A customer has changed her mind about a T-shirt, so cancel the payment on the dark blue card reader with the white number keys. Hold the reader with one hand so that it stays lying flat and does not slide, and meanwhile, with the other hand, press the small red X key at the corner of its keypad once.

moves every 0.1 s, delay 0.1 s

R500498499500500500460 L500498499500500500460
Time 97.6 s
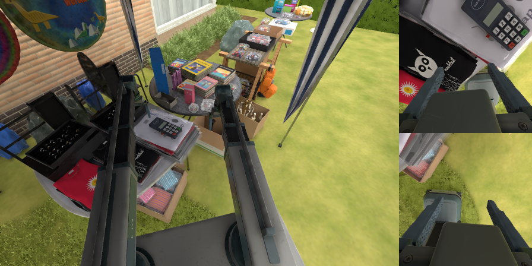C551 R525678404500600500598500521080e527615379 L413678425500600500598500521080e418615399

R490498502500500502460 L501498504502500500460
R474498508499500506460 L502498513505500501460
R460497514498500510460 L504498520507500502500
R451496517497500512460 L505497525509500502500
R447494518497500513460 L505496527510500502465
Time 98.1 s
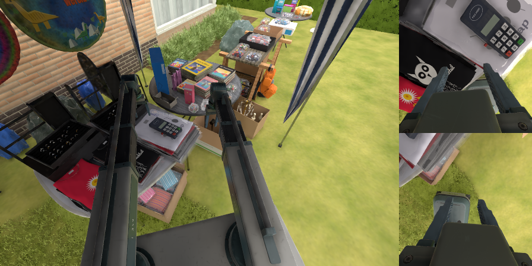C551 R513678408490599498597511521039e522615383 L414678431499600508598500521057e419615401

R445493518497500513468 L505495528511500502500
R446491518498500513500 L505494528511500503500
R447490518498500514500 L505493527511500503500
R448488518497500514500 L505492527510500502500
R447487519497500513500 L505491526510500502500
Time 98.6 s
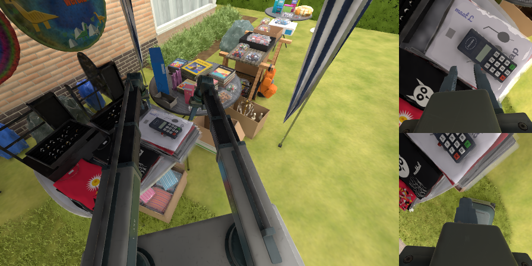C551 R483674419466594493592535519000e510615397 L417676447494596527598500521030e424615404

R448486519498500513500 L505490526511500502500
R449484519498500514500 L505489526511500502500
R456484516498500512500 L505490522509500502500
R466486513498500510500 L504491517507500502500
R478490507499500506500 L502493511505500501500
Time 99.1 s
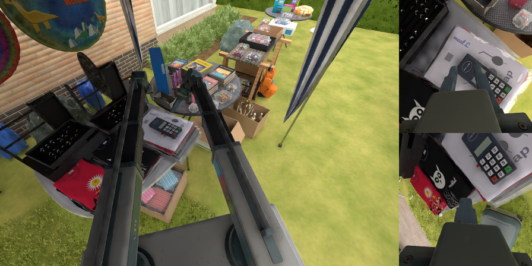C551 R457668429446583488581555517000e497615411 L420672460491590543598500521030e428615408

hold
R499497499500500501500
R501497499
hold
hold
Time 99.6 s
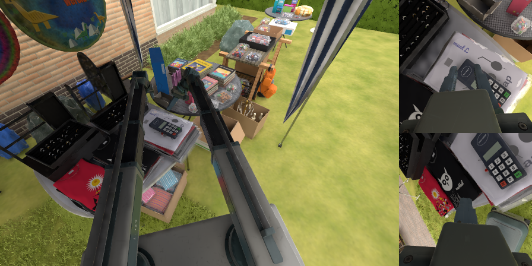C551 R453666431443581488579559517000e495615414 L420671463491588546598500521030e429615408

hold
R501501499e500503501 L501501499e501503501
R500507499e500509501 L501506499e501509501
R500513499e499514501 L500512499e501514501
R500517499e499519501 L500517499e500519501
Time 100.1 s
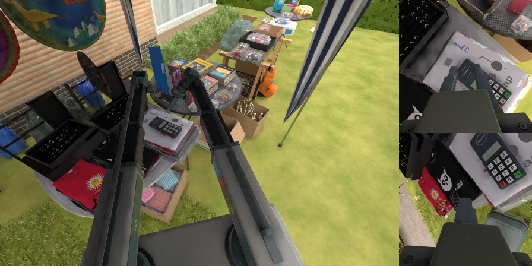C551 R453666431443581488579559517000e495614414 L420671463490588546598500521030e429614408

R500522499e498521501 L500522499e500521503
R501526499e496522501 L500526499e500522505
R500526499e497522501 L500525499e500522504
R500525499e498522501 L500525499e500522503
R500523499e499522501 L500524499502500501500e501522501
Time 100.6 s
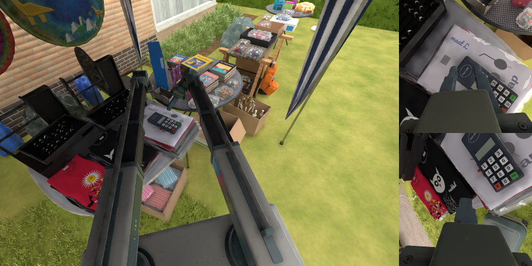C551 R453667431444582488580557517000e494614414 L420671463491589544598500521030e429614409

R501524499e499522501 L500525499e500522502
R501524499e499522501 L501524499e500522502
R500524499e499522501 L501524499e500522501
R500524499e499522501 L500525499e500522502
R500524499e499522501 L500524499e499522502
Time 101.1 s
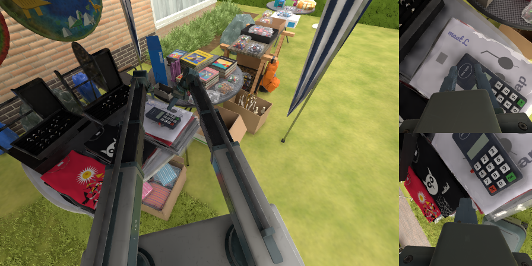C551 R453667431444582488580557517000e494614414 L420671463490589544598500521030e429614409

R500524499e499522501 L500524499e499522502
R500524499e499522501 L500524499e500522502
R501523499e500522501 L500523499e500522502
R501524499e499522501 L500525499e500522502
R500524499e499522501 L500525499e500522502
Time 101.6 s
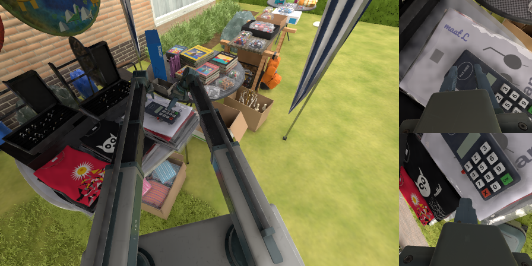C551 R453667431444582488580557517000e494614414 L420671462490589545598500521030e429614409

R500522499e500522502 L500523499e500522501
R500518500e503522502 L500518499e501522497
R501512499e503516502 L501512499e501516498
R500504499 L501504499
R500498499
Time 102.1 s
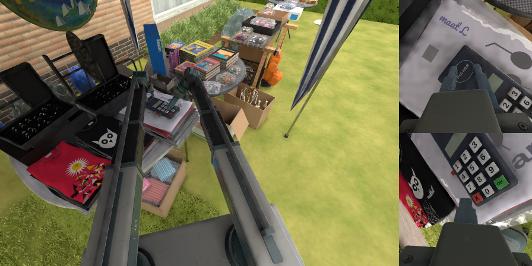C551 R454666431443581488579559517000e495615414 L420671462490588546598500521030e429615408

hold
hold
hold
R500501499e500503501 L500501499e499503501
R500507499e500509501 L500507499e499509501
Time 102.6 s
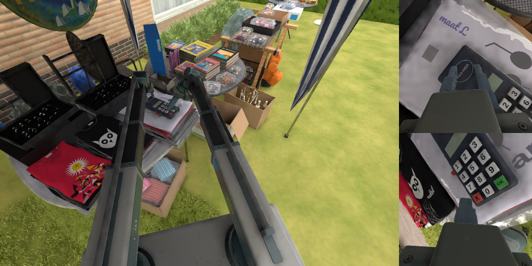C551 R453666431443581488579559517000e495615414 L420671463490588546598500521030e429615408

R500511499e500513501 L500511499e499513501
R500509499e500511501 L500509500e500511501
R500503499 L500503499
hold
hold
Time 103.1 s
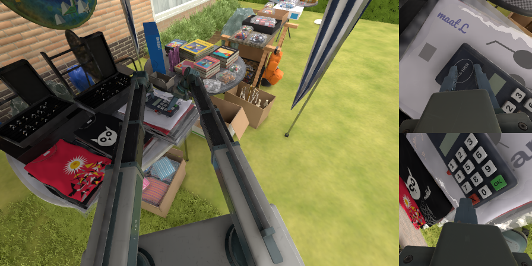C551 R453666431443581488579559517000e495615414 L420670463490588547598500521030e429615409

R500500500
hold
hold
R500502500501500498500
R500504500501499497500
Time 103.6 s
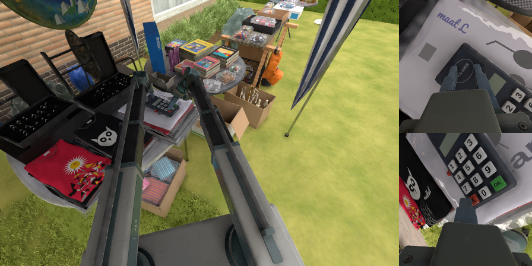C551 R453666431443581488579558517000e495615415 L420670463490588547598500521030e429615409

R500504500501499496500
R500504501501500496500
R500504500501500496500
R500504500501500496500
R499503499500500497500
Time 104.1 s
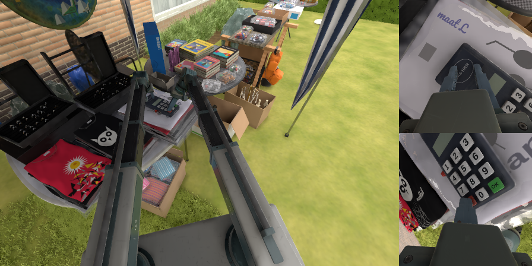C551 R453669432449585489583552519000e492615414 L420670463490588547598500521030e429615409

R499503500500500497500
R500502500501500498500
R500502500501500498500
hold
R500500500500500500500
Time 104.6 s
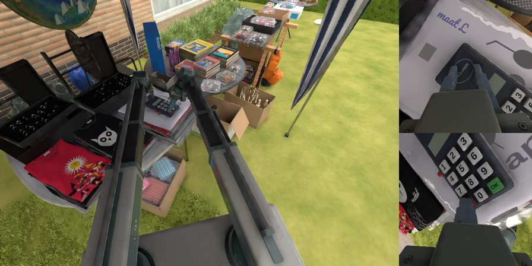C551 R453670432453588490586548519000e489615414 L420670463490588547598500521030e429615409

R500497500499500503500
R500495500499500505500
R500494500499500505500
R499493500499500505500
R499493500499500505500
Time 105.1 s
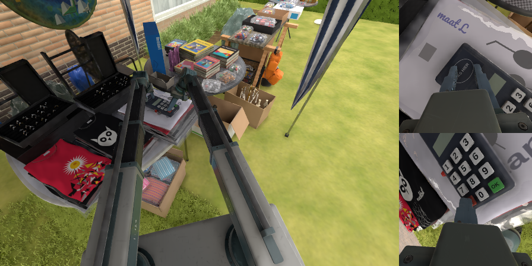C551 R453668432447584488582554519000e492615415 L420670463490588547598500521030e429615409

R500494500499500504500
hold
hold
hold
hold
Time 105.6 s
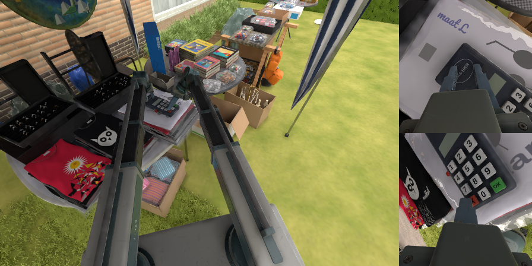C551 R453666432443581488579558518000e494615415 L420670463490588547598500521030e429615409

R500495500499501503500 L500496500503500501500
R501489499498501507500 L500490499508500502540
R504483495497500511500 L500484494512500503540
R508478488497500513540 L502479486514500503540
R515477480497500513540 L504478476514500503540
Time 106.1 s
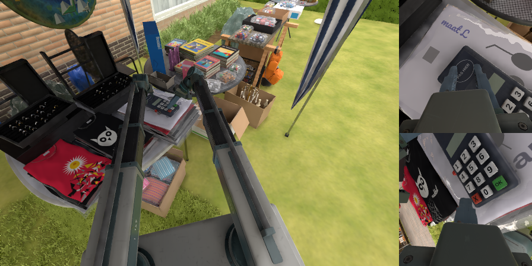C551 R454662430434574485572568515000e499615415 L420666461487581558598500521030e430615401

R521479473498500512540 L505479466513500503540
R527481467498500510540 L506481457511500503535
R530484462498500508540 L507484451509500502500
R531488461498500506540 L507487450506500501500
R530491461499500504540 L507491451504500501500
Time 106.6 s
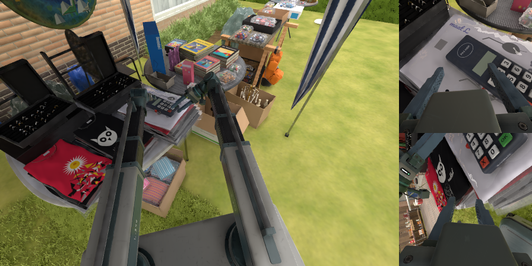C551 R468653414422560483558580512044e517615401 L423657440484567573598500521080e435615372

R528493465499499503529 L506494456503500501500
R524495469 L505495461
R519498476 L504497470
R514499482500500500500 L503498478
R508499490 L502499488
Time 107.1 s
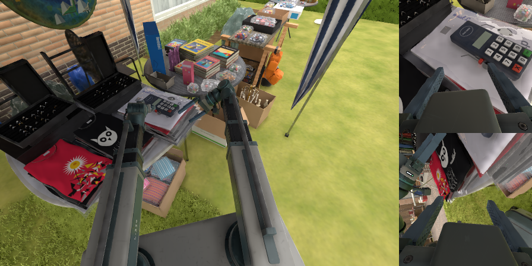C551 R480651398419557482555582512080e530615385 L426655420484563575598500521080e438615348

hold
hold
hold
hold
hold
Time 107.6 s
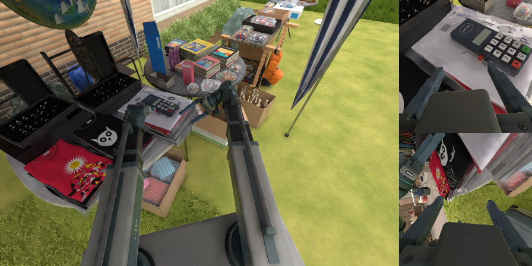C551 R482651396419557482555582511080e532615382 L426655418484564575598500521080e439615346

hold
R500498498
hold
hold
hold
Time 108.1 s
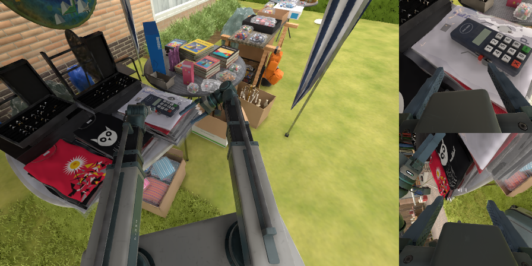C551 R482651396419556482555583511080e532615382 L426655418484564575598500521080e439615346

hold
hold
hold
hold
hold
